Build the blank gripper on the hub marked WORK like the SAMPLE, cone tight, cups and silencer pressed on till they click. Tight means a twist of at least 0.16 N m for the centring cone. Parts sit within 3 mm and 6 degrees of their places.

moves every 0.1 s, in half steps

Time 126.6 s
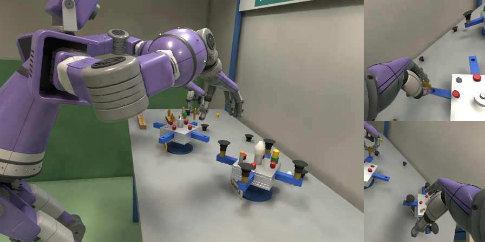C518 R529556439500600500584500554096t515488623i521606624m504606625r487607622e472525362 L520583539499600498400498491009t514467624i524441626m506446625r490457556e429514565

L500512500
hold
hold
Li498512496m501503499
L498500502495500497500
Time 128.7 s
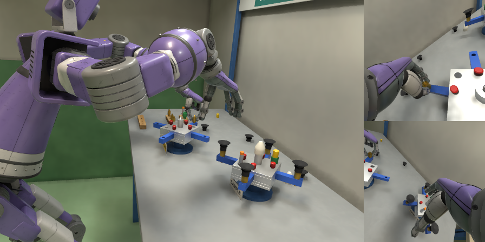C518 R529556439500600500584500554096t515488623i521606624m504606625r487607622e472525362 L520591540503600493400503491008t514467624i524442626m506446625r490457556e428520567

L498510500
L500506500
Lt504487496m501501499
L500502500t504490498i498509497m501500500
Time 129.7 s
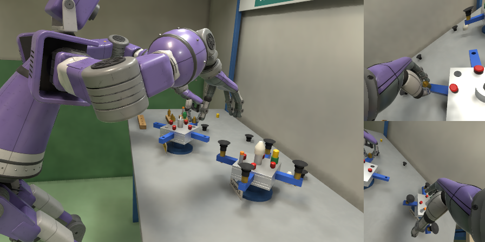C518 R529556439500600500584500554096t515488623i521606624m504606625r487607622e472525362 L520592540503600493400503491012t515469625i525440626m507445625r490457556e428520568

Lt500502500i499498500m500497500
Lt500504500i499497500m500495500
Lt500509500i499490499m500487500r500502504
Li500490499m500487500r500503506
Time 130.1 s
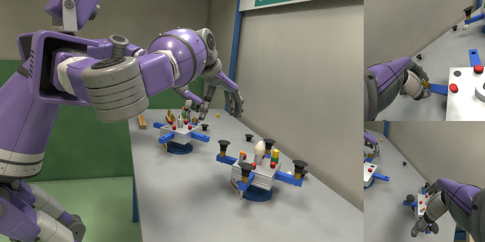C518 R529556439500600500584500554096t515488623i521606624m504606625r487607622e472525362 L520592540503600493400503491027t515476625i524433626m507435625r490459558e428521567

Lt500504499r500502508
Lt500501500
Lr500500504
hold
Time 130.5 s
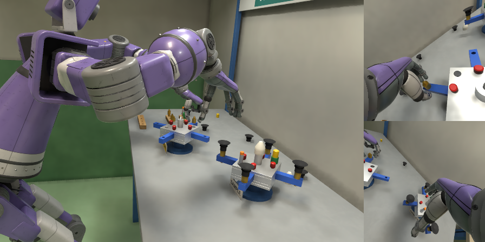C518 R529556439500600500584500554096t515488623i521606624m504606625r487607622e472525362 L520592540503600493400503491035t514478625i524428625m507429625r490460565e428521567

L500494500
L500484500
L498466502
L497452505
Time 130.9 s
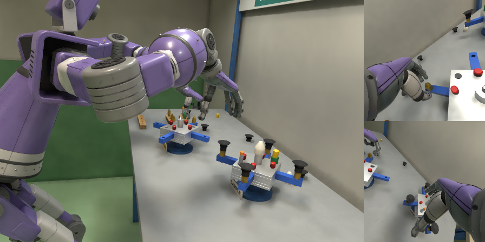C518 R529556439500600500584500554096t515488623i521606624m504606625r487607622e472525362 L520587540503600493400503491035t514478625i524428625m507429625r490460566e427519568

L491450518e481470509
L480462536500502502500e471474517
L468478559502504502500e460488527
L457494577505504503500e448502536
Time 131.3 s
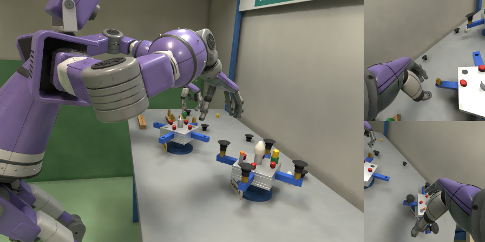C518 R529556439500600500584500554096t515488623i521606624m504606625r487607622e472525362 L514581550503600495400502493035t514478625i524428625m507429625r490460566e421514572

L453506588504504501500e444508537
L449522590503506504500e443518535
L451530588503506504500e448524530
L454538585504504501500e454524525
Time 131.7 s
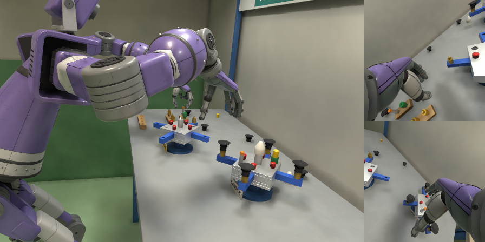C518 R529556439500600500584500554096t515488623i521606624m504606625r487607622e472525362 L504585569501600497400501497035t514478625i524428625m507429625r490460566e409517579

L456548583504504501500
L462556570
L474558549502502502500
L487562527
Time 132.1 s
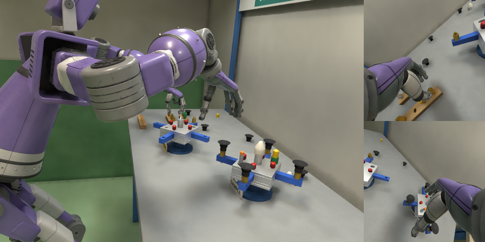C518 R529556439500600500584500554096t515488623i521606624m504606625r487607622e472525362 L497597582500600499400500499035t514478625i524428625m507429625r490460566e402525582

L496554509
L498544500
L500532500
L500524500e508506497
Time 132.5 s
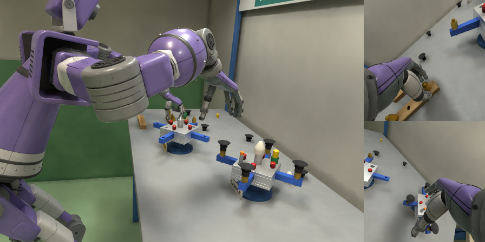C518 R529556439500600500584500554096t515488623i521606624m504606625r487607622e472525362 L496606582500600499400500499035t514478625i524428625m507429625r490460566e403530582

L500512500
hold
hold
hold
Lt501495500i500504500m500503500
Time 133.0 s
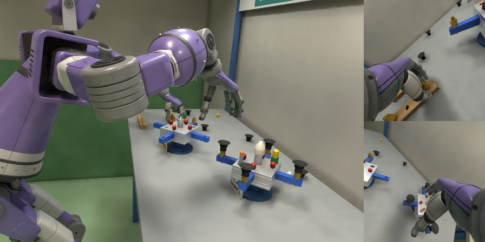C518 R529556439500600500584500554096t515488623i521606624m504606625r487607622e472525362 L496607582500600499400500499034t514478625i524428625m507429625r490460566e404530582

Lt501494500i500505500m500505500
Lt500494500i500505500
Lt500495500i500506500m500505500
Lt500495500i500505500m500505500
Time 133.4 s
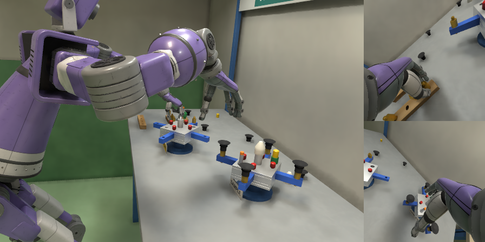C518 R529556439500600500584500554096t515488623i521606624m504606625r487607622e472525362 L496607582500600499400500499020t515470625i524436626m507435625r490460566e404530582

Lt500495500i499506500m500505500
Lt500495500i499506500m500505500
Lt500495500i500506500m500505500
Lt500498499i500502499m499500500
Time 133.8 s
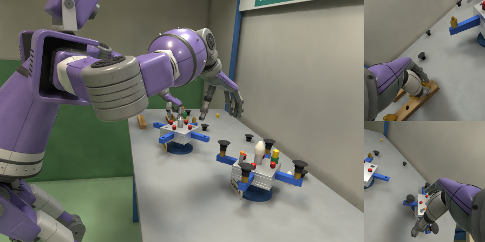C518 R529556439500600500584500554096t515488623i521606624m504606625r487607622e472525362 L496607582500600499400500499012t515468625i524441626m507440626r490460566e404530582

Lt501492498i499503499m499502499r500500499
L500498500t501487496i499505498m500504498r500500497
L500488500t501484495i499507498m500507497
L502472500t501486495i499508497r500500497
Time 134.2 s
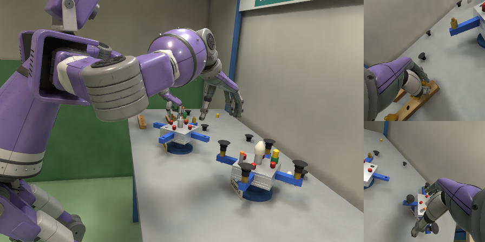C518 R529556439500600500584500554096t515488623i521606624m504606625r487607622e472525362 L496605582499600499400499499010t515465624i524441626m506439625r490460563e404530582

L503452495t501486495i498509497m500508497r500500497
L507434484
L515426461r500500497e508456497
L523426437500502502500e519452491
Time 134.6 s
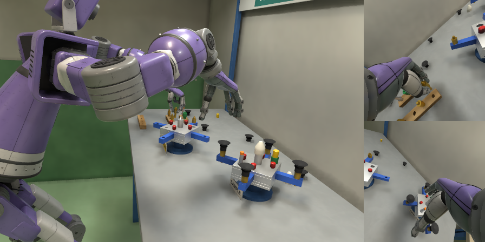C518 R529556439500600500584500554096t515488623i521606624m504606625r487607622e472525362 L499592577500600499400500499010t515465624i524442626m507440625r490460559e403523582

L530434419t502485495r500499497e530456484
L534440408500502502500e537460479
L536452406e546460473
L538458404500502500500r500499499
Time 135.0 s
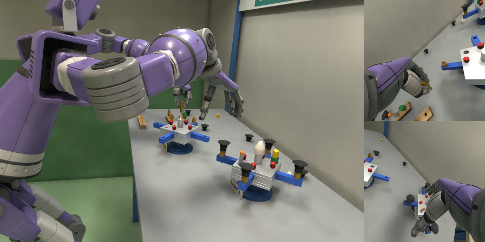C518 R529556439500600500584500554096t515488623i521606624m504606625r487607622e472525362 L506580558499600500400499500010t515465624i524441626m507440625r490459557e411514578

L539462402500504502500
L538468398
L539472400r500499499e559476453
L539478400502502500500e559476447
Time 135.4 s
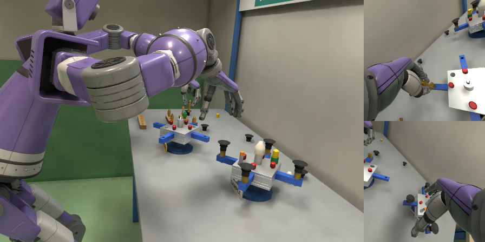C518 R529556439500600500584500554096t515488623i521606624m504606625r487607622e472525362 L514573536497600500400497502010t515465624i524441626m507440625r490457556e423509569

L540482397e560480440
L540488395500502500500e562490436
L540494395500502502500e559498433
L538504396e560504426
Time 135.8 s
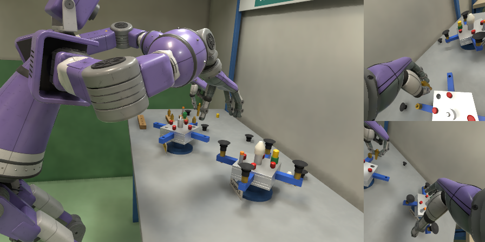C518 R529556439500600500584500554096t515488623i521606624m504606625r487607622e472525362 L523571514496600501400496503010t515465624i524442626m507440625r490457556e436506555

L536518404500502500500e554510427
L532532417500502500500
L522544443500502500500e535536457
L512550467e521552482
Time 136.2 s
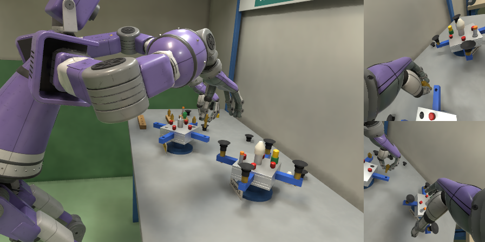C518 R529556439500600500584500554096t515488623i521606624m504606625r487607622e472525362 L528579498495600502400495505010t515465624i524442626m507440625r490457556e445511542

L504540489e512546498
L502524498e503528504
L498514500
hold
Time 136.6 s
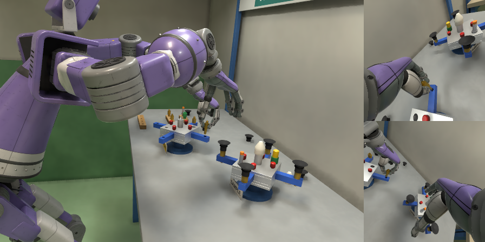C518 R529556439500600500584500554096t515488623i521606624m504606625r487607622e472525362 L529584498496600501400496505010t515465624i524442626m507440625r490457556e447518542

hold
hold
L500500502502500498500
L500502502503500493500
L498506502503500491500
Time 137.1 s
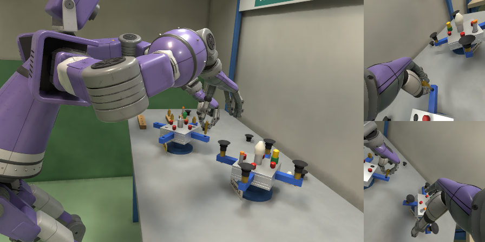C518 R529556439500600500584500554096t515488623i521606624m504606625r487607622e472525362 L529584498499600503400499505010t515465624i524442626m507440625r490457556e447518543

L498508500
L498510500502500498500
L500512500
L500512500
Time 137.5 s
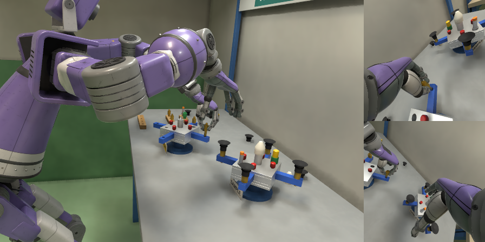C518 R529556439500600500584500554096t515488623i521606624m504606625r487607622e472525362 L529586498501600504400501505010t515465624i524442626m507440625r490457556e446518543

L500510500
L500510500m499508496
L500510500
L500512500
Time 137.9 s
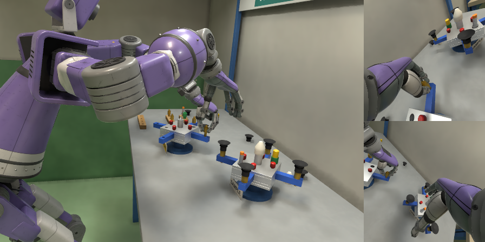C518 R529556439500600500584500554096t515488623i521606624m504606625r487607622e472525362 L529589498501600504400501505009t515465624i524442626m506440625r490457556e447520543

L500512502
L500512502
L500510500
L500510500
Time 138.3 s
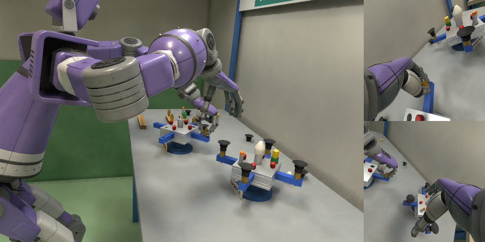C518 R529556439500600500584500554096t515488623i521606624m504606625r487607622e472525362 L529591498501600504400501505009t515465624i524442626m506440625r490457556e447521543

L500510500
L498510500
hold
L500502500
hold
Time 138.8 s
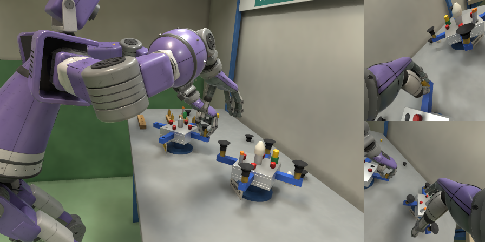C518 R529556439500600500584500554096t515488623i521606624m504606625r487607622e472525362 L528593498501600504400501505009t515465624i524442626m506440625r490457556e447522543

hold
Lt501491497i499505498m500505498
Lt500498500i500501500m500501500
Lt500501500i500499500m500499500
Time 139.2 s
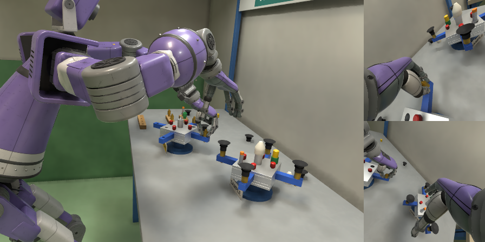C518 R529556439500600500584500554096t515488623i521606624m504606625r487607622e472525362 L529593498501600504400501505011t515466625i524441626m506440625r490457556e447522543

Lt500501500i500499500m500499500
Lt500502500i500498500m500498500
Lt500503500i500497500m500498500
Lt500507500i499492500m500493500r500501502
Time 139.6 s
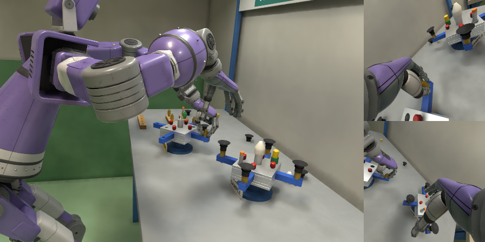C518 R529556439500600500584500554096t515488623i521606624m504606625r487607622e472525362 L528593498501600504400501505016t515468624i524438626m506437625r490457556e447522543

Lt500512500i499490500m500491500r500501505
Lt500512500r500501505
Lt500510500r500501506
Lr500501505
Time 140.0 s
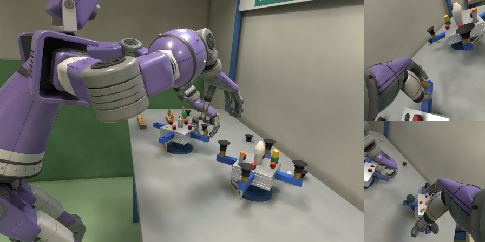C518 R529556439500600500584500554096t515488623i521606624m504606625r487607622e472525362 L528593498501600504400501505038t515482624i523429626m506429625r490459563e447523543

Lt500500499r500501504
L500496500t500496500
L500488500
L500474500
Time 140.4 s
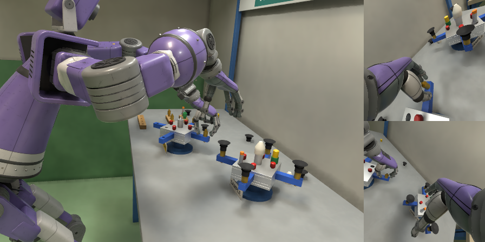C518 R529556439500600500584500554096t515488623i521606624m504606625r487607622e472525362 L528591498501600504400501505036t515479624i523429626m506428625r490460565e447522543

L500454502t500498500e494468503
L497440509t500499500e491460508
L489440528e480464526
L481448554498498500500e469470544
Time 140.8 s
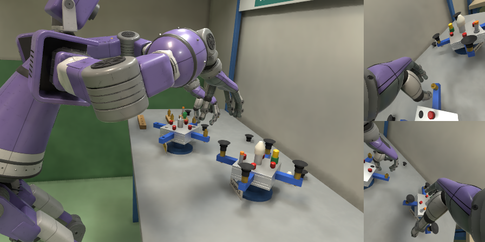C518 R529556439500600500584500554096t515488623i521606624m504606625r487607622e472525362 L527579502501600504400501505034t515478624i523429626m506428625r490460566e444515546

L474460582498496500500e458472558
L467472597498494502500e451484566
L466482604e445490567
L465488608500496500500e442494561
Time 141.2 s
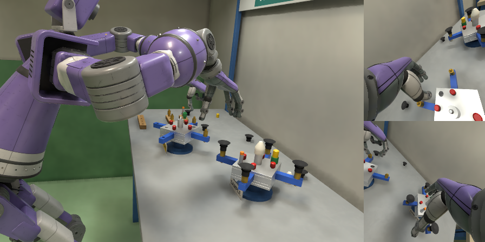C518 R529556439500600500584500554096t515488623i521606624m504606625r487607622e472525362 L520574523501600503400501501034t515478624i523429626m506428625r490460566e434511559

L464494606500494500500e441498557
L463500608498494502500e439506556
L465502608498494500500e440510551
L466506604e443510545
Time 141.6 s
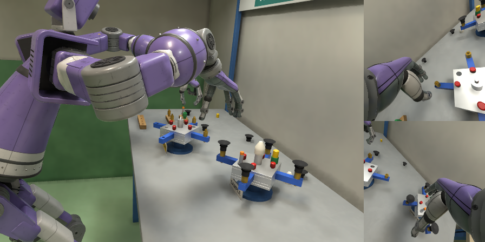C518 R529556439500600500584500554096t515488623i521606624m504606625r487607622e472525362 L513573543501600502400501497034t515478624i523429626m506428625r490460566e421512571

L466510604500496502500e448512536
L465510608498494502500e445518534
L465514608498494500500e450518529
L466516606500494500500
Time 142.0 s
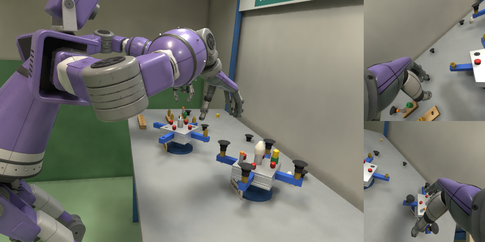C518 R529556439500600500584500554096t515488623i521606624m504606625r487607622e472525362 L505576568500600501400500493034t515478624i523429626m506428625r490460566e409515579

L466520604500494500500
L464524604
L466526604500496500500
L466530604500494500500e475524511
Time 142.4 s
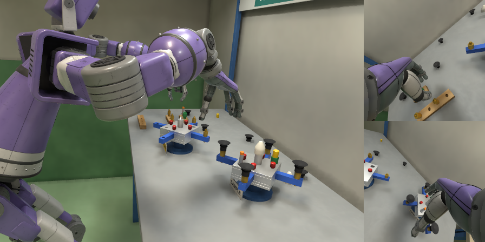C518 R529556439500600500584500554096t515488623i521606624m504606625r487607622e472524362 L498581590500600501401500490034t515478624i523429626m506428625r490460566e401521582

L467536601500494500500e483526507
L467542599500496500500e493532505
L472550590500496500500
L475558578500496500500
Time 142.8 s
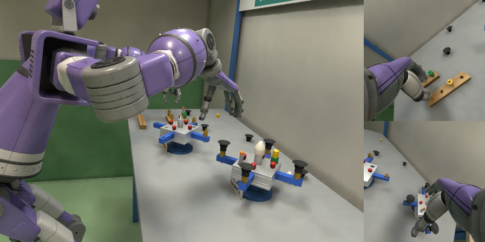C518 R529556439500600500584500554096t515488623i521606624m504606625r487607622e472525362 L491591611500600500401500487034t515478624i523429626m506428625r490460566e399528583

L484566548
L492564524
L497554509
L500542502
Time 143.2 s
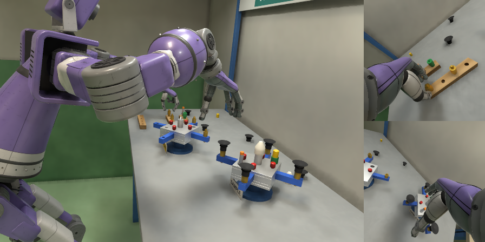C518 R529556439500600500584500554096t515488623i521606624m504606625r487607622e472525362 L489603615500600500401500486034t515478624i523429626m506428625r490460566e401536582

L502530500
L502518500
L500510500
hold
